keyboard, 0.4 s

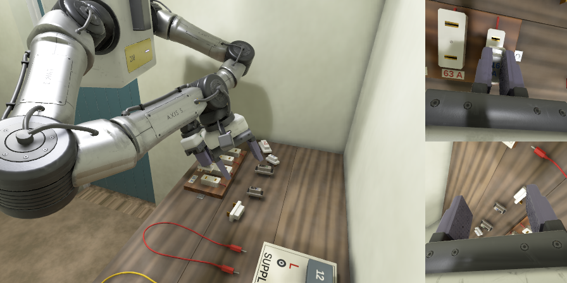R 62 327 495, 45 88 -15, -87 39 -29, 72. L -22 461 719, 44 88 -17, -37 0 -93, 14. Base. Camera 570, 0 48 88, 100 1 0

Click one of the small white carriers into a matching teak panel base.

L> d6 f6 s3 x14
